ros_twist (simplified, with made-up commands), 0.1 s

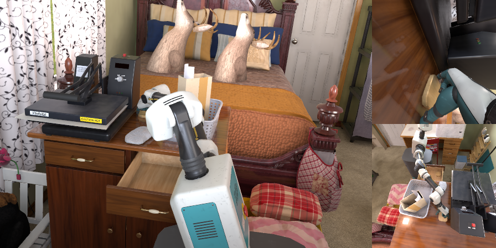R 469 -875 151, -9 -62 -78, 99 -14 0, 72, tips 15 -12 123, 15 106 124, 6 44 74, -10 40 67, -22 39 60. Camera 33 913 829, 12 -92 -36, -99 -16 7

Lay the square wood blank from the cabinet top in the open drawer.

twist: {linear: {x: 0.000, y: 0.000, z: 0.000}, angular: {x: 0.00, y: 0.00, z: 0.00}}
gripper: {position: 0.061}
thumb: {thumb_x: 0.001, thumb_y: 0.111, thumb_z: 0.019}
index: {index_x: 0.000, index_y: -0.100, index_z: 0.020}
middle: {middle_x: 0.000, middle_y: 0.000, middle_z: 0.000}
ring: {ring_x: 0.000, ring_y: 0.000, ring_z: 0.000}
little: {little_x: 0.000, little_y: 0.000, little_z: 0.000}
